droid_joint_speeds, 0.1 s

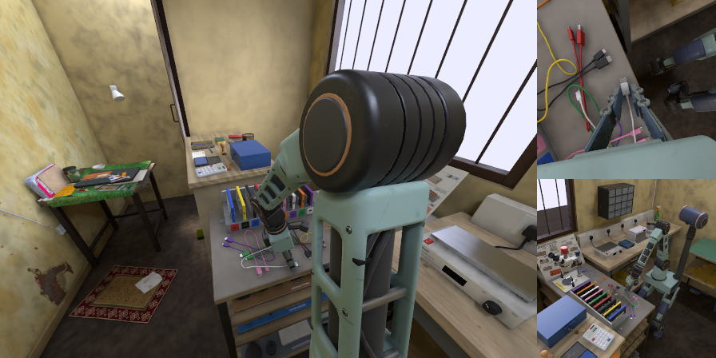R joints 18 10 17 129 -28 47 119, 366 -94 844, -5 -30 -95, -99 16 0, 20. Torso joints 228. Base. Camera 6 107 1391, 83 -27 -48, -31 -95 0

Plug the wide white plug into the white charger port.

[0.01, -0.01, -0.01, 0.01, 0.00, -0.02, -0.01, 0.93, -0.001, 0.000, 0.000, 0.00]
